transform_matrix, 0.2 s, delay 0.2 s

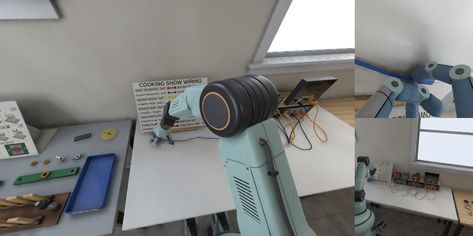R 475 264 0, 3 40 -92, 4 92 40, 14, tips 0 28 99, 8 1 131, -9 2 131. Base. Head -8 45. Camera 61 199 596, 70 -10 -71, -14 -99 0
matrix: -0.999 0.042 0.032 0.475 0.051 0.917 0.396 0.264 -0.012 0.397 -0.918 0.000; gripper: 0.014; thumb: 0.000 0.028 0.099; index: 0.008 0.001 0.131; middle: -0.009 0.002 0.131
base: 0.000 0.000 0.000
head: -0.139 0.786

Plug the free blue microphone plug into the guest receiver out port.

matrix: -0.994 0.100 0.047 0.460 0.110 0.919 0.379 0.229 -0.005 0.381 -0.924 0.050; gripper: 0.000; index: -0.001 0.001 0.126; middle: 0.001 0.001 0.126
head: -0.139 0.788
